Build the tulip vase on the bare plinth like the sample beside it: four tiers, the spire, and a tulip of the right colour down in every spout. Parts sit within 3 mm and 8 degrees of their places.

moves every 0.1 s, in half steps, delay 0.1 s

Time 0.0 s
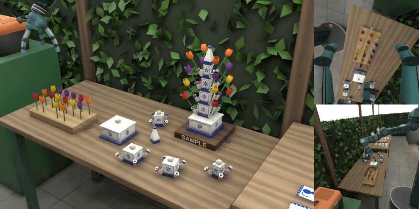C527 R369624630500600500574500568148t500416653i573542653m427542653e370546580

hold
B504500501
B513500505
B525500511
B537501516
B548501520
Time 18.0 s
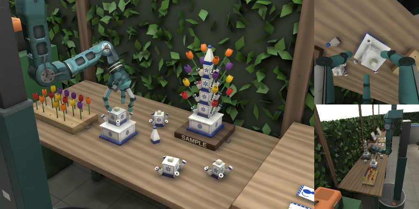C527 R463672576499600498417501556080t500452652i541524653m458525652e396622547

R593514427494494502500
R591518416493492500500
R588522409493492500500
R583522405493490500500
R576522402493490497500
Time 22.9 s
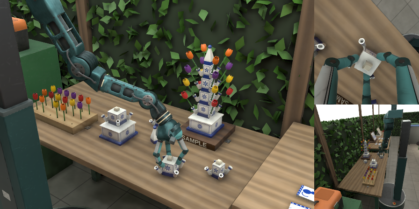C527 R512696513506599485408511538051t500471651i532519652m471517652e434613541

R491456533499502503500
R481456564500502507500
R470458591497502509500
R459458607496504508500
R452456610495508506500
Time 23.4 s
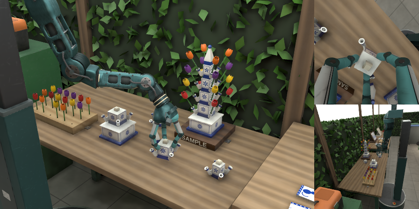C527 R507685528501599484408507539051t500471651i532519652m471517652e427617547

R444452606495510503500
R437450603496512501500
R431448598497512499500
R426446594498510497500
R418446590499510496500
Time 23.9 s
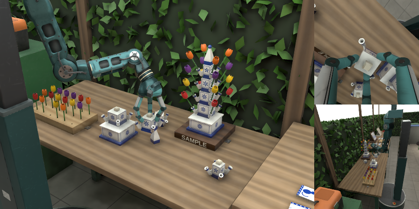C527 R491672556499598480412509547051t500471651i532519652m471517652e415620554

R411450582501510497500
R405452577503510498500
R407458566505510497500
R411466554506508498500
R425482539506506498500
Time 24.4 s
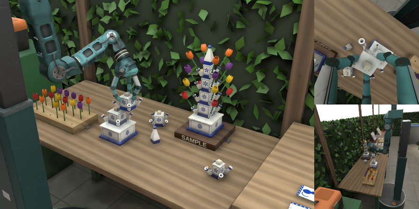C527 R467659576503598482417512555051t500471651i532519652m471517652e404621554

R445496526504504499500
R469508514503502501500
R487512506
R497510502
hold
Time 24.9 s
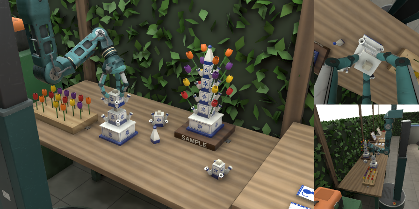C527 R456659581503599484418511557051t500471651i532519652m471517652e400622551

hold
R500500500
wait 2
R502508499501500502500
R503516498502500503500
R502522499
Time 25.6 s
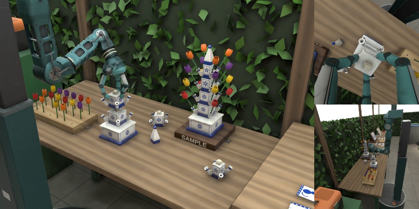C527 R457661581502599485418510557051t500471651i532519652m471517652e400622551

R500524500
R500520500
R500512500
R500506500
hold
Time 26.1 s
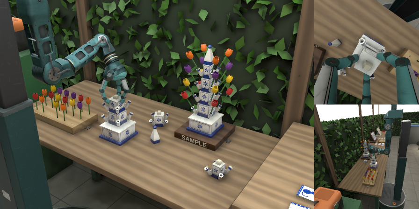C527 R457666581501599485418509557050t500471651i532519652m471517652e399622550

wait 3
Rt500505498i491494497m509494497
Rt500501500i499500500m501500500
Rt500499500i501500500m499500500
Rt500498500i501501500m499501500
Rt500498500i501501500m498501500
Rt500497500i502501500m498501500
Rt500490500i507504500m493504500
Rt500490501m494503500
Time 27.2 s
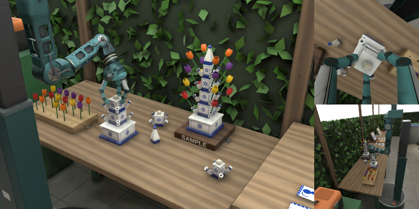C527 R457666581501599486418509557057t500467652i535520652m468519652e399622550

Rt500492501i503502500
Ri499500500
R500494500i498499500
R500484500t500499500i498499500
R501468502501500497500
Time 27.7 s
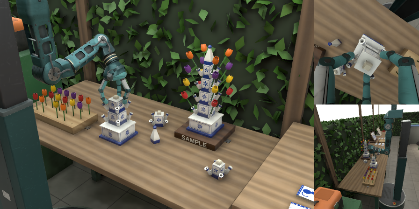C527 R457666581501599486418509557071t500457653i539523652m462522652e399622550

R503450505501498494500
R511444512504492485500
R525452522511484473500
R541470532515478468500
R561488543516472470500
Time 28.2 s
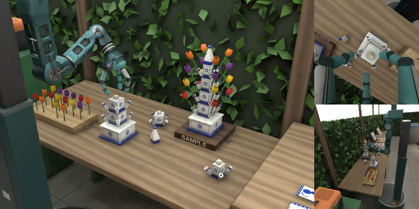C527 R460654584513599490417517552071t500457653i538522652m462522652e399622550

R578512546513470479500
R591538545510468490500
R597562540507468500500
R595576537506468505500
R587582535504472509500
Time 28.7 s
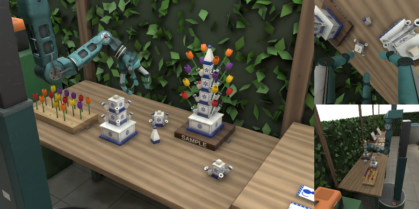C527 R481660595527596506408524530071t500456653i538522652m462522652e402621553

R580582535502474511500
R565576531500480510500
R550564524500488510500
R533552516498494508500
R519540506499496506500
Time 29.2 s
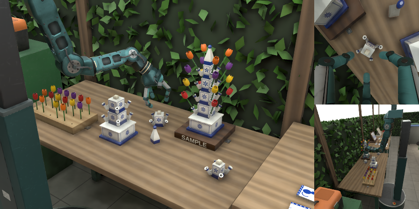C527 R500680604516598512402515511071t500456653i538522652m462522652e419618563

R506530501
R500518500500500500500
R500510500
R500504500
hold
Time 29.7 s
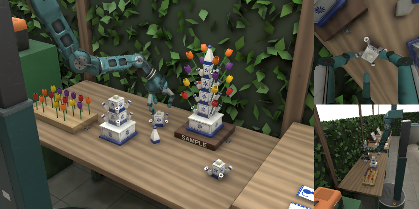C527 R502687605513598511401512509071t500456653i538522652m462522652e423616565

R500500500
hold
hold
R499508498t500505500i496498500m504498500
R499520498
R499532498t500501500i499499500m501499500
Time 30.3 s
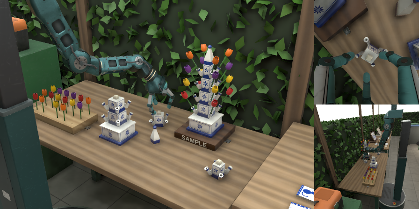C527 R502688605513598511401512509067t500459653i537521652m464521652e423616565

R500540500t500505499i493496499m506496499
R500536500t500501500i498499500m501499500
R500528500t500504499i496498499m504498499
R500518500t500499500i502501500m499501500
R500510500
